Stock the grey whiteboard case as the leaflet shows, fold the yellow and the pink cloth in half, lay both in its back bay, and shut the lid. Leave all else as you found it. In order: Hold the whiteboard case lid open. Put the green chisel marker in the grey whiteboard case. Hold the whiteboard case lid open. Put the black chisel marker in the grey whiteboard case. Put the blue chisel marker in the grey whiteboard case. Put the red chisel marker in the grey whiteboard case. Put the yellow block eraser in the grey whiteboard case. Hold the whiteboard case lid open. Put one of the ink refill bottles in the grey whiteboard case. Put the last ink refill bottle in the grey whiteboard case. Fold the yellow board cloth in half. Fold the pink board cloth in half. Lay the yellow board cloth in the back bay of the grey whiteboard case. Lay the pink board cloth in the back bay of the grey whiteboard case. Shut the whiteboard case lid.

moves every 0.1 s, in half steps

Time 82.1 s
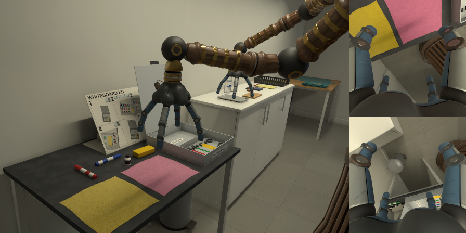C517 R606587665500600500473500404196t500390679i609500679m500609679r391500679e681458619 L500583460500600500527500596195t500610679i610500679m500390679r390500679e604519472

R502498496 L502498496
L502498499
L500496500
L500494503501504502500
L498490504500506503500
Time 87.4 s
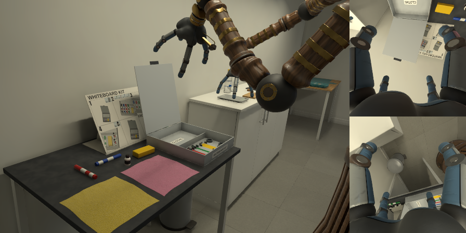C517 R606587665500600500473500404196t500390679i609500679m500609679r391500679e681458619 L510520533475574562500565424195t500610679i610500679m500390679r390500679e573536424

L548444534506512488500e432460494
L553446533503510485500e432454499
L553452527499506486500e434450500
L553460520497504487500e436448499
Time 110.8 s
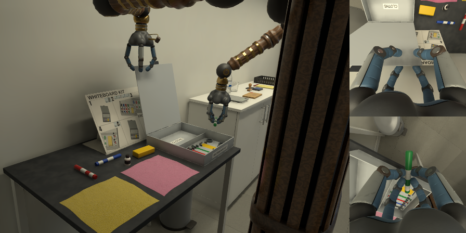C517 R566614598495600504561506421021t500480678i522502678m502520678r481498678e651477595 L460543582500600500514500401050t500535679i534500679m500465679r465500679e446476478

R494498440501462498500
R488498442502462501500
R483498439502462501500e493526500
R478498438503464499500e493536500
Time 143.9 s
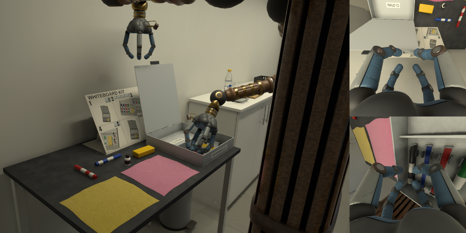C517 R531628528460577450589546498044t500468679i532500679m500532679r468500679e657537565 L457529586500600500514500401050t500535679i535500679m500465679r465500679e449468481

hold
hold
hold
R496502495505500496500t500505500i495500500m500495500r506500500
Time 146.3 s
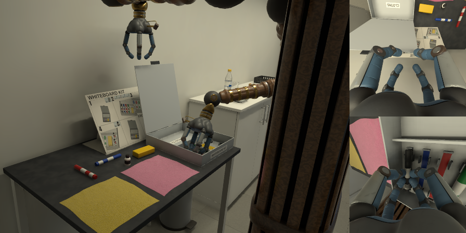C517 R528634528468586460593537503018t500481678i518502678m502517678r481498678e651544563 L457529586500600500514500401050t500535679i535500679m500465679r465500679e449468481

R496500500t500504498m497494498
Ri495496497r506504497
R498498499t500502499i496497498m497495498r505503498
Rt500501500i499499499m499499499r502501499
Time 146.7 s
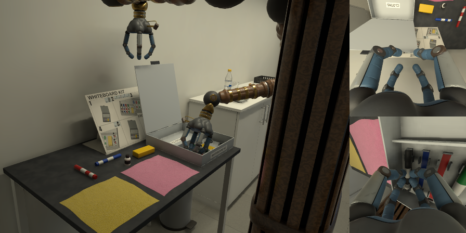C517 R528634528468586460593536503017t500481677i518502678m501517678r480498679e650544563 L457529586500600500514500401050t500535679i535500679m500465679r465500679e449468481

Rt500499500i501500500m500501499r499500500
Rt500498500i502500500m500502500
Rt500497500i503500500m500502500r497500500
Rt500496500i503499500m500502500r497500500
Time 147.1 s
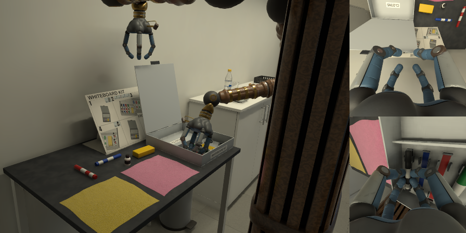C517 R527634528468586460593537503022t500479677i520503677m502520678r479498678e650544563 L457529586500600500514500401050t500535679i535500679m500465679r465500679e449468481

Rt500496500i504500500m500504500r495500500
hold
Ri503499500m500504500r497500500
Rm500504500
R501498498
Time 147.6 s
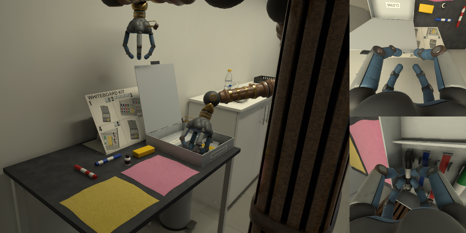C517 R527634528467586460593537503028t500476677i524502677m502523677r475499678e650544563 L457529586500600500514500401050t500535679i535500679m500465679r465500679e449468481

R501490498i501500501m499503501
R503482499t500496501i505500501m499506501r496500500
R506478501t500493501i507499501m499507501r494501500
R509476501i507499501
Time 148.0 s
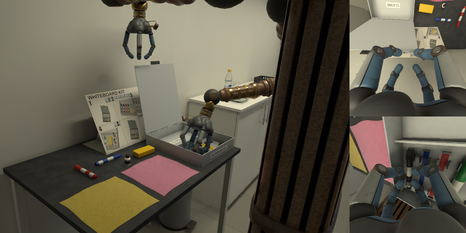C517 R528631528467586460593537503037t500472678i528501678m501529678r472499678e651543563 L457529586500600500514500401050t500535679i535500679m500465679r465500679e449468481

R511480502t500496501
R512484500
R507488497
Rr499501500
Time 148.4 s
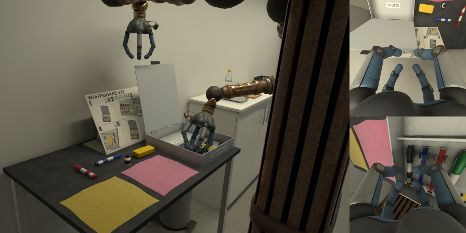C517 R530628529467586460593537503045t500468679i532501679m501532679r469499678e654541564 L457529586500600500514500401050t500535679i535500679m500465679r465500679e449468481

R501500498
R501500498
hold
hold
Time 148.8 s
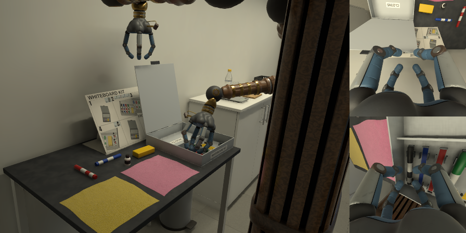C517 R530628529467586460593537503045t500468679i532501679m501532679r468500678e654541564 L457529586500600500514500401050t500535679i535500679m500465679r465500679e449468481

R506480506502498501500 L515498483500508500500t500503500i503500500m500497500r497500500
R512460519503494502500 L529500471500518500500
R514450532506484506500 L542502457500526500500t500502500
R512450542510474511500t500497500i503499500m499503500r498500500 L549506450500532500500e475508476
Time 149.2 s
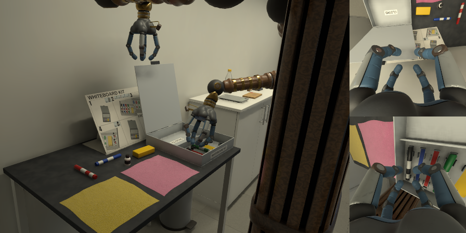C517 R533620535468586460591539512045t500468679i532501679m501532679r468500678e656536567 L464529579500600500499500400055t500538679i538500679m500463679r463500679e445470478

R509460543512470514500t500492500i508499500m499508500r492500500 L547512444500534500500e472506472
R506470541512468514500t500488500i512500500m500512500r488500500 L543516444498536499500
R503478539512466514500 L534524443498538499500
R501482538512468514500 L525530443499536497500
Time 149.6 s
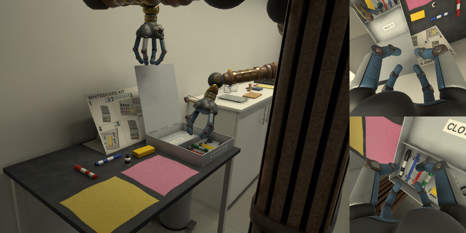C517 R534614544468586461580547538067t500456679i543500679m500543679r457500678e657526575 L472534568499600501471500404056t500538679i538500679m500463679r462500679e439472470

R500486535512468514500i503500500 L514538441499536497500
R501488533512468514500 L507546441498536499500
R501490533512468514500 L494556440498536499500e475530460
R501492533512468514500 L482564440498536499500e474530454
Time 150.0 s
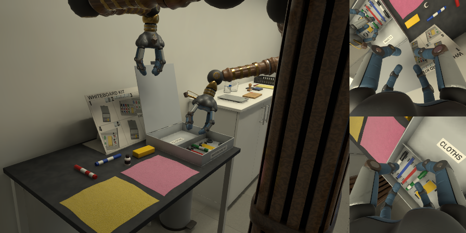C517 R534611552469586461563550560069t500456679i545500679m500544679r456500678e656519579 L472545556500600500446500416056t500538679i538500679m500462679r462500679e432479461

R499492532512468514500 L469570442500534500500
R499492532513468513500 L460578442500532500500
R499492532513468513500 L454580445500532500500
R498494531512466514500e487480518 L453580446500532500500e481536447
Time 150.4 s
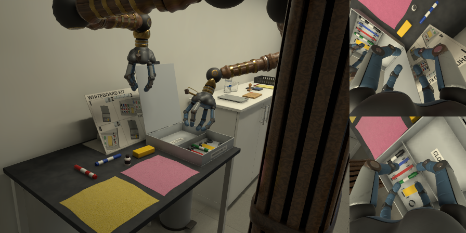C517 R533610560469587461540549578069t500456679i545500679m500544679r456500678e654515583 L464563544500600500427500432056t500538679i538500679m500462679r462500679e426488448

R499494532512466514500e488480516 L455578447500530500500e484532449
R499494532512468514500e489484514 L455578447500530500500e486532450
R499494532512468514500 L453580446500530500500e488534449
R499492532512468514500 L453578446500530500500e490532450
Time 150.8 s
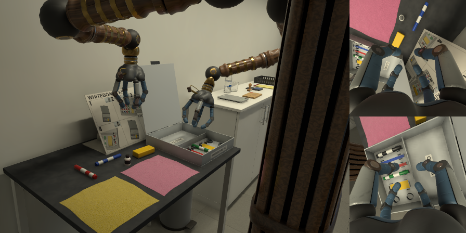C517 R533609568469587462514544589069t500456679i545500679m500544679r456500678e652511586 L453581533500600500413500451056t500538679i538500679m500462679r462500679e423495435

R499492532513468513500 L453578446500530500500e494532452
R500494531513468513500 L453580446500530500500e495530453
R499494530512468514500 L453578446501530503500
R499494532512466514500 L456580448501528503500
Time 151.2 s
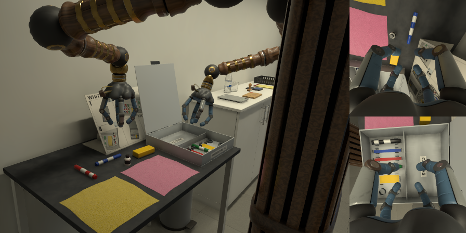C517 R533608575469587462487535593069t500456679i545500679m500544679r456500678e651508587 L443599522500600500404500472056t500538679i538500679m500462679r462500679e421501424

R499492532513466513500 L459582452500528500500
R499494532513468513500 L459584455500526500500e505530473
R498494531512468514500 L467586462502520501500e507530481
R499492532512468514500 L475582471502514501500
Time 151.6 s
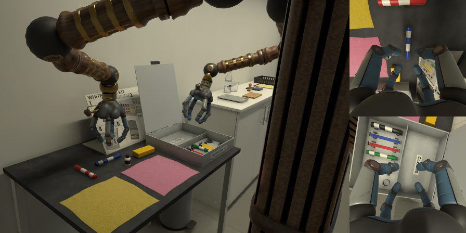C517 R533607583470588463460524589069t500456679i545500679m500544679r456500678e650508588 L435618514501600500401501490056t500538679i538500679m500462679r462500679e422508417

R499492532513466513500 L489566484502508501500
R499494532513466513500 L495546492502504501500
R499494532512468512500 L500524496
R499494532512468512500e485494510
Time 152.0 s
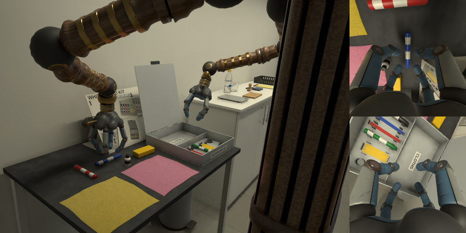C517 R532606590471588463437511577069t500456679i545500679m500544679r456500678e648507590 L434626512500600500400500493056t500538679i538500679m500462679r462500679e424514416

R498492531513466513500e485494510
R499492532513466513500e486498508
R500492531512468514500e486500508
R498492531511468513500
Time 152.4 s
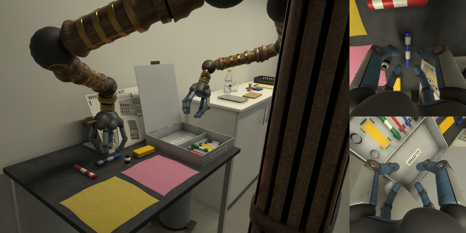C517 R532604598471589464419497559069t500456679i545500679m500544679r456500678e646506591 L434626512500600501400500493056t500538679i538500679m500462679r462500679e424514416

R498492531512468512500
R499494532513466513500
R500494531513466513500
R499492530513468513500
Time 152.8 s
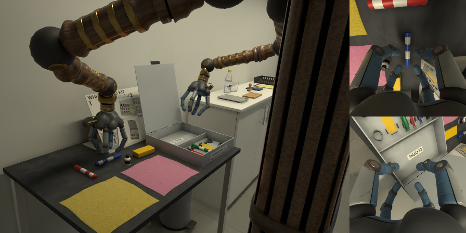C517 R532603606471589465408484536069t500456679i545500679m500544679r456500678e644507592 L434626512500600501400500492056t500538679i538500679m500462679r462500679e424514416

R499492532512468512500
R499494532512466512500e478498510
R498492531513466513500e480496509
R499492532513468513500e482500508
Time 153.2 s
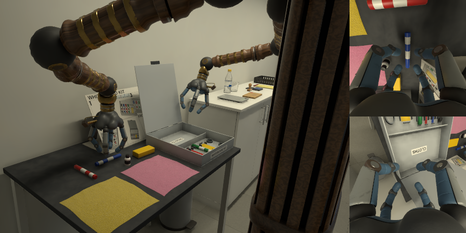C517 R532602613472589465404473509069t500456679i545500679m500544679r456500678e641506593 L434626512500600501400500492056t500538679i538500679m500462679r462500679e424514416

R500494531512468512500e479502508
R499492532512466512500e479502508
R498492531512466512500e476502509
R499492530512466512500e477502507
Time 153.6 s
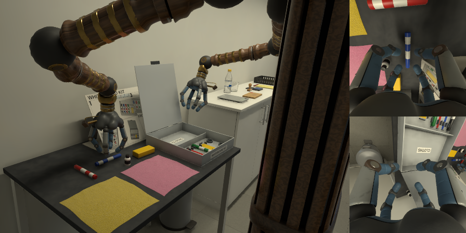C517 R531601621472590466408465482069t500456679i545500679m500544679r456500678e638506595 L434626512500600501400500492056t500538679i538500679m500462679r462500679e424514416

R498492531513466513500e477502507
R499494532513468513500e476502509
R500494531512468512500e476502509
R500492531512466512500e474502508
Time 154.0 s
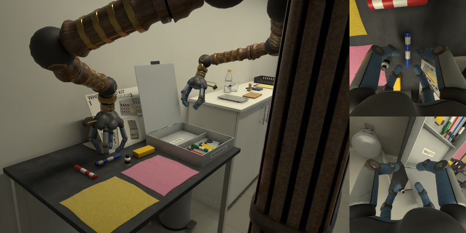C517 R531600628473590466420459457069t500456679i545500679m500544679r456500678e635506596 L434626512500600501400500493056t500538679i538500679m500462679r462500679e424514416

R499492532512466512500e472502509
R498492531512466512500e472500509
R498492531512468512500e472500509
R499492530512468512500e472500509
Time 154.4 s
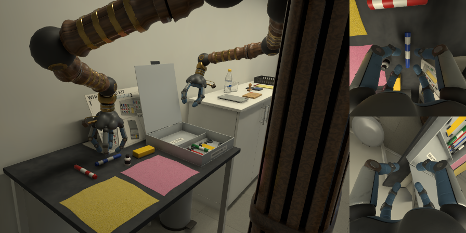C517 R531599636473590467438457435069t500456679i545500679m500544679r456500678e630506597 L434626512500600501400500492056t500538679i538500679m500462679r462500679e424514416

R500494531512466512500e473500507
R499492532512466512500e470500508
R498490531512466512500e467500508 L500498496
R499492530512466512500e467500508
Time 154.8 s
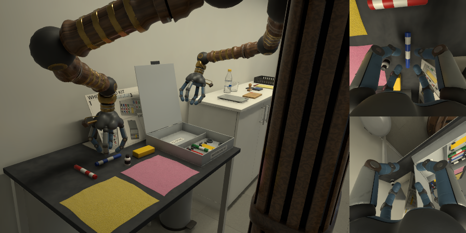C517 R530598644473591467461459418069t500456679i545500679m500544679r456500678e625506599 L434626512500600501400500492056t500538679i538500679m500462679r462500679e424514416

R500494531512466512500e467498508
R499492532512466512500
R499492532512466512500
R498492531512466512500
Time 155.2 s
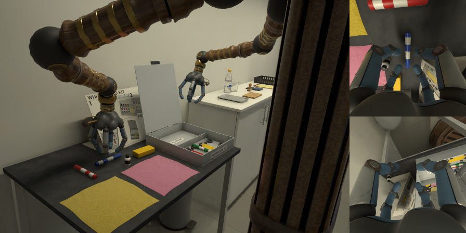C517 R530597651474591467488463408069t500456679i545500679m500544679r456500678e620506600 L434626512500600501400500492056t500538679i538500679m500462679r462500679e424514416

R499492530512468512500
R500492528513470510500
R500494523511476509500
R501494514506482506500
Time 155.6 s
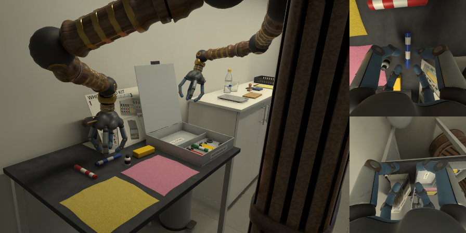C517 R530596658474591468511470405069t500456679i545500679m500544679r456500678e615505601 L434626512500600501400500492056t500538679i538500679m500462679r462500679e424514416

R500496504503490502500
hold
hold
hold
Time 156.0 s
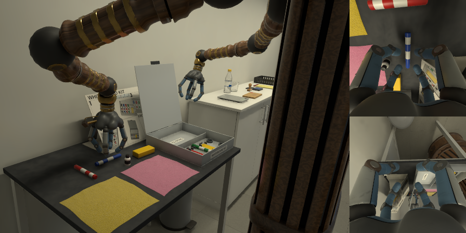C517 R530596658474591468513471405069t500456679i545500679m500544679r456500678e613505601 L434626512500600501400500492056t500538679i538500679m500462679r462500679e424514416

L501514498
L501530498
L501540498
L499540497499502502500e513518522
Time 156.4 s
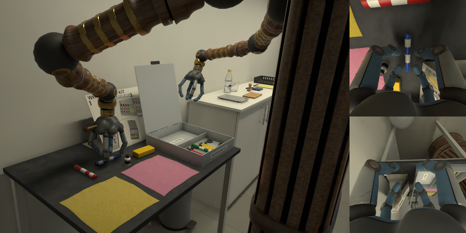C517 R530596658474591469513471405069t500456679i545500679m500544679r456500678e613505601 L434633512500600500400500493056t500538679i538500679m500462679r462500679e426517417

L499536497e511514521
L502528497e511514513
L502514497
Lt500498500i498500500m500502500r502500500
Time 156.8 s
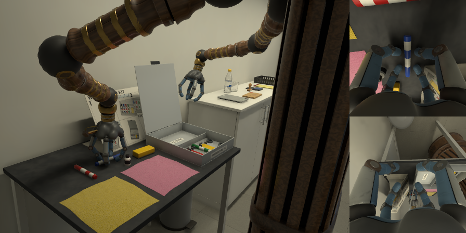C517 R530596658474591469513471405069t500456679i545500679m500544679r456500678e613505601 L434637512500600500400500493055t500538679i538500678m500463678r463500679e427519419

Lt500492500i492500500m500508500r508500500
Lt500488500i489500500m500511500r511500500
Lt500488500i488499500m500512500r512500500
Lt500488500i488499500m500513500r512500500
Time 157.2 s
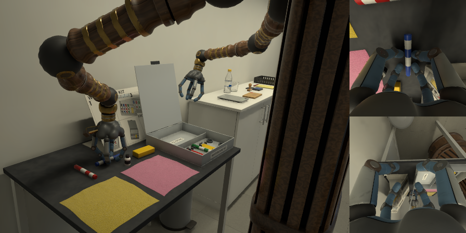C517 R530596658474591469513471405069t500456679i545500679m500544679r456500678e613505601 L435637513501600500400501494038t500526679i528500679m501468680r473500679e427519419

Lt500495500i490500500m499514499r505500500
Lt500495500i494500500m499508499r506500500
Lt500501500i500501499m499510498
Lt500498499i496501498m499507497r502500499
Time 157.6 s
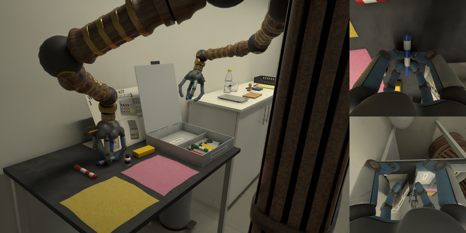C517 R530596658474591469513471405069t500456679i545500679m500544679r456500678e613505601 L435637513502600500400502494033t500522680i525499680m501470681r478501680e427519419

L491512495t500496498i491501496m499512495r505499497
Lt500492496i486501494m499517492r509499494
Lt500491496i484502493m500517493r511499494
Li485505494m499513495
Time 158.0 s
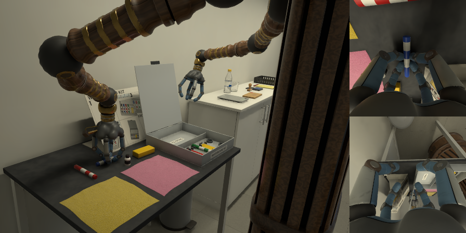C517 R530596658474591469513471405069t500456679i545500679m500544679r456500678e613505601 L434637512501600499400501493023t500519678i522496679m502476678r482501677e427519419

Lt500494497i486507494m497510496
hold
Li487508494r507498497
hold
L497504498i486509494
L497484498
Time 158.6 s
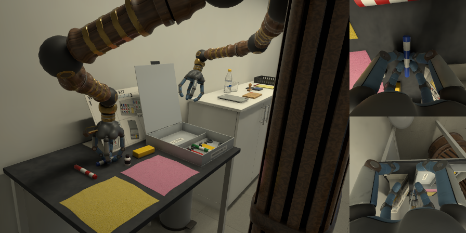C517 R530596658474591469513471405069t500456679i545500679m500544679r456500678e613505601 L434637512500600499400500494023t500519678i522496679m502477679r483502677e427519419

L500460500502498501500i486510494m496509496
L513428501502492501500
L530410501502486501500i486509492m496507497r507495496e481460493
L550414506502478501500
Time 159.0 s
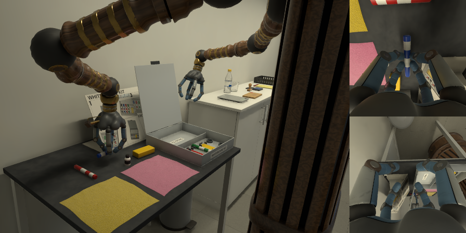C517 R530596658474591469513471405069t500456679i545500679m500544679r456500678e613505601 L436624513499600501401499488022t500520678i521497680m502478678r482503677e424513416

L569432513500470500500
L581458516500464500500
L583478517501462498500t500492496m495506497
L583492517501462498500
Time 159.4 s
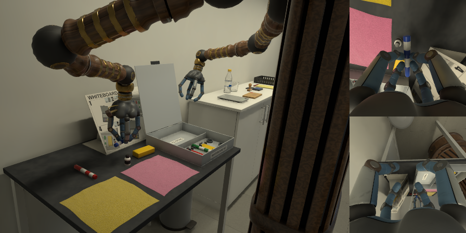C517 R530596658474591468513471405069t500456679i545500679m500544679r456500678e613505601 L453614517499600501407499463022t500520678i521497679m502478678r482503677e425514419

L581498516502462501500e521528536
L582500514502462501500
L582500514503462499500
L584498515503464499500
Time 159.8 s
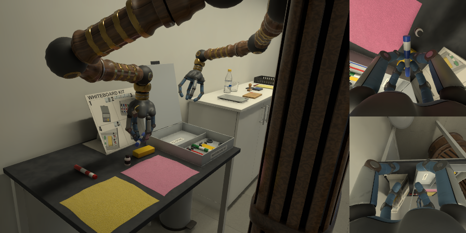C517 R530596658474591469513471405069t500456679i545500679m500544679r456500678e613505601 L470613521498600502422500438022t500520678i521497679m502478678r482503677e430521426

L582498514502464501500
L582500514502462501500
L581500516503462499500
L581498516504462500500m495505498e539536540
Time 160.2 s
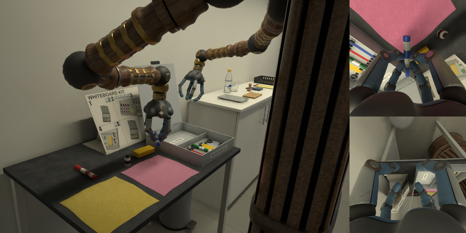C517 R530596658474591469513471405069t500456679i545500679m500544679r456500678e613505601 L488613525497600503442500418022t500520678i521497679m502478678r482503677e438530433

L581498513504464500500e543534542
L582500514504464500500e547536542
L581500516504462500500
L582502514503462499500
